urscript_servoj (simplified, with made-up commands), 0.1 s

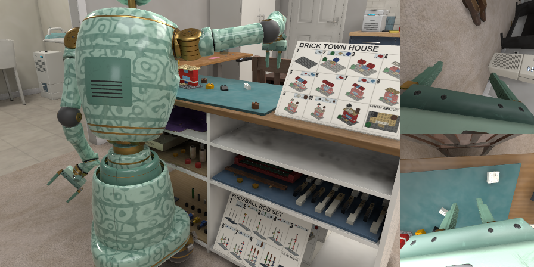R joints 132 72 -109 72 137 -119 56, 530 -558 904, -1 1 -100, -26 -96 0, 43. L joints -15 0 3 63 114 81 17, 18 392 362, -43 63 -64, -4 70 72, 110. Torso joints 162. Base. Camera -1089 -561 1148, 91 21 -36, 22 -97 -1
right: servoj([2.3039, 1.2490, -1.9087, 1.2628, 2.3873, -2.0788, 0.9706])
right: rq_move(154)
left: servoj([-0.2541, 0.0078, 0.0561, 1.0953, 1.9978, 1.4126, 0.3012])
left: rq_move(0)
set_torso([0.162])
set_base([0.000, 0.000, 0.0000])

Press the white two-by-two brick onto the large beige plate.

right: servoj([2.2355, 1.2156, -1.8843, 1.0345, 2.3457, -2.0413, 0.8450])
set_base([0.000, 0.000, -0.0004])
